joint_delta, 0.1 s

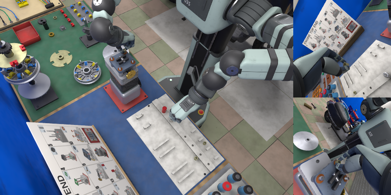R joints 128 -13 20 70 -21 -94 -148, 446 -28 262, -1 0 -100, -97 -26 0, 2, tips 13 29 104, 13 49 104, 6 36 59, -8 34 53. L joints 143 67 37 132 55 19 -35, 444 294 211, 0 0 -100, -100 2 0, 3, tips 13 -28 104, 14 -49 105, 5 -38 52, -8 -36 47. Torso joints 824. Base. Camera 723 452 880, -31 -37 -88, -80 59 4

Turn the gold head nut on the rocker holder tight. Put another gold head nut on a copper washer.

R501500500502500500500498t501510497i502491497m500500499r500500498 L500500500501500500500497t501490497i501509497m500500500r500500500 B500500500
